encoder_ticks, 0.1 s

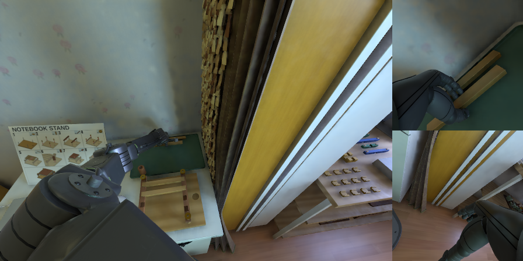R joints -25 38 -33 86 -10 -16 42, 222 -261 632, -9 -3 -100, 95 29 -10, 81, tips 13 -10 103, 18 89 104, 3 90 105, -11 90 102, -24 88 86. L joints 28 46 -41 45 24 -32 60, 520 557 769, 4 4 -100, -72 -69 -5, 26, tips 12 -20 104, 20 -59 106, 5 -57 104, -9 -34 56, -18 -33 50. Torso joints 821. Base. Head 35 45. Camera 117 47 1495, 58 41 -70, 58 -81 0
1768,2484,1670,3023,1936,1860,2531,81,13,-10,103,18,89,104,3,90,105,-11,90,102,-24,88,86,2365,2568,1584,2563,2317,1681,2736,26,12,-20,104,20,-59,106,5,-57,104,-9,-34,56,-18,-33,50,821,0,0,2048,2451,2556

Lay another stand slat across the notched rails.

1769,2484,1669,3024,1936,1859,2531,81,13,-10,103,18,89,104,3,90,105,-11,90,102,-24,88,86,2367,2566,1583,2556,2321,1683,2732,27,12,-19,104,19,-59,106,5,-60,106,-9,-34,56,-17,-33,49,821,0,0,2048,2450,2556
